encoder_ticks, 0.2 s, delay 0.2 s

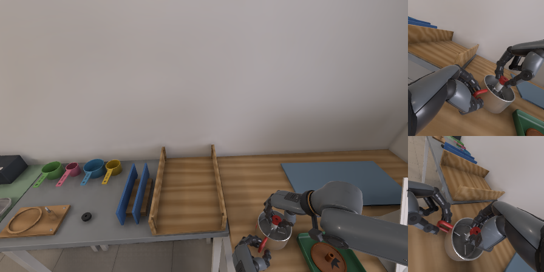R joints 44 85 -72 129 58 -31 19, 483 -183 90, 0 0 -100, 67 74 0, 17, tips 17 29 123, 25 61 124, 6 64 125, -14 42 56. L joints 12 13 -80 94 -53 -73 161, 415 -137 44, 57 -65 -50, -75 -66 1, 18, tips 17 -30 123, 25 -64 125, 6 -64 124, -13 -40 67. Torso joints 719. Base. Camera 138 9 649, 81 8 -59, 10 -99 0
2549,3013,1233,3521,2704,1697,2268,17,17,29,123,25,61,124,6,64,125,-14,42,56,2184,2200,1143,3122,1442,1222,3880,18,17,-30,123,25,-64,125,6,-64,124,-13,-40,67,719,0,0,2048

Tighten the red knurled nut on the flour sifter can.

2436,2978,1306,3547,2426,1582,2630,2,23,65,106,24,44,117,6,44,115,-14,43,56,2184,2200,1143,3122,1442,1222,3881,18,17,-29,123,25,-64,124,6,-64,124,-13,-40,67,719,0,0,2048
